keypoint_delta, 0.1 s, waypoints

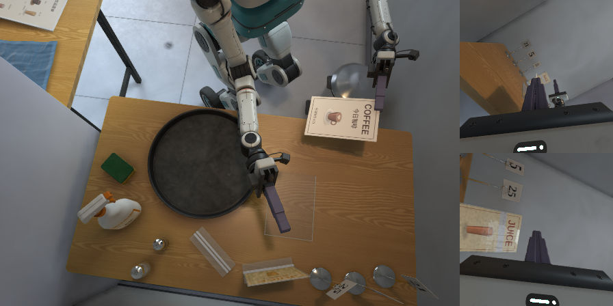R 130 742 13, 27 -32 -91, 1 -94 34, 0. L 457 843 372, -27 -9 -96, -30 -94 17, 0. Camera 978, 0 97 26, 100 0 0

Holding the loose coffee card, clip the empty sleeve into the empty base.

R499498511533515509536507511 L521469495485497505490495502
